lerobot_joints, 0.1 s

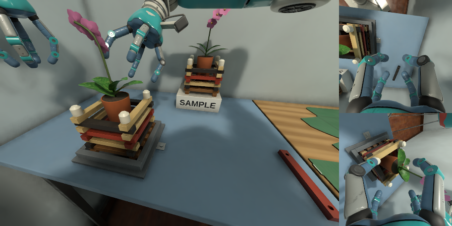R joints 76 49 -66 88 126 -76 -27, 443 -92 191, -34 58 -74, 34 81 48, 98, tips 0 -56 123, 55 0 124, 0 55 123, -56 0 123. L joints 112 33 -106 70 -58 74 151, 540 102 206, 0 0 -100, -19 98 0, 44, tips 0 29 124, 28 0 123, 0 -28 123, -28 0 123. Torso joints 430. Base. Head -27 33. Camera 156 -41 243, 74 -39 -54, -46 -89 0
{"right_j1.pos": 76.3, "right_j2.pos": 49.1, "right_j3.pos": -65.8, "right_j4.pos": 87.9, "right_j5.pos": 126.3, "right_j6.pos": -75.5, "right_j7.pos": -26.9, "right_grip.pos": 77, "right_thumb_x.pos": 0.0, "right_thumb_y.pos": -56.0, "right_thumb_z.pos": 123.3, "right_index_x.pos": 54.8, "right_index_y.pos": 0.0, "right_index_z.pos": 123.7, "right_middle_x.pos": 0.0, "right_middle_y.pos": 55.1, "right_middle_z.pos": 123.4, "right_ring_x.pos": -56.1, "right_ring_y.pos": 0.0, "right_ring_z.pos": 123.3, "left_j1.pos": 111.6, "left_j2.pos": 33.2, "left_j3.pos": -105.9, "left_j4.pos": 70.3, "left_j5.pos": -57.8, "left_j6.pos": 74.0, "left_j7.pos": 151.1, "left_grip.pos": 35, "left_thumb_x.pos": 0.0, "left_thumb_y.pos": 28.9, "left_thumb_z.pos": 123.6, "left_index_x.pos": 28.5, "left_index_y.pos": 0.0, "left_index_z.pos": 123.4, "left_middle_x.pos": 0.0, "left_middle_y.pos": -28.4, "left_middle_z.pos": 123.2, "left_ring_x.pos": -28.4, "left_ring_y.pos": 0.0, "left_ring_z.pos": 122.7, "t1.pos": 430.3, "forward.pos": 0.0, "left.pos": 0.0, "turn_left.pos": 0.0, "pan.pos": -27.4, "tilt.pos": 32.9}

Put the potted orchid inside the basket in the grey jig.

{"right_j1.pos": 77.7, "right_j2.pos": 50.9, "right_j3.pos": -65.5, "right_j4.pos": 84.7, "right_j5.pos": 128.7, "right_j6.pos": -79.3, "right_j7.pos": -29.8, "right_grip.pos": 77, "right_thumb_x.pos": 0.0, "right_thumb_y.pos": -55.9, "right_thumb_z.pos": 123.3, "right_index_x.pos": 55.1, "right_index_y.pos": 0.0, "right_index_z.pos": 123.7, "right_middle_x.pos": 0.0, "right_middle_y.pos": 54.8, "right_middle_z.pos": 123.1, "right_ring_x.pos": -55.9, "right_ring_y.pos": 0.0, "right_ring_z.pos": 123.3, "left_j1.pos": 111.6, "left_j2.pos": 33.2, "left_j3.pos": -105.9, "left_j4.pos": 70.3, "left_j5.pos": -57.8, "left_j6.pos": 74.0, "left_j7.pos": 151.1, "left_grip.pos": 35, "left_thumb_x.pos": 0.0, "left_thumb_y.pos": 28.4, "left_thumb_z.pos": 123.1, "left_index_x.pos": 28.4, "left_index_y.pos": 0.0, "left_index_z.pos": 123.5, "left_middle_x.pos": 0.0, "left_middle_y.pos": -28.3, "left_middle_z.pos": 123.2, "left_ring_x.pos": -28.1, "left_ring_y.pos": 0.0, "left_ring_z.pos": 122.6, "t1.pos": 430.8, "forward.pos": -0.3, "left.pos": 0.0, "turn_left.pos": 0.0, "pan.pos": -27.4, "tilt.pos": 32.9}
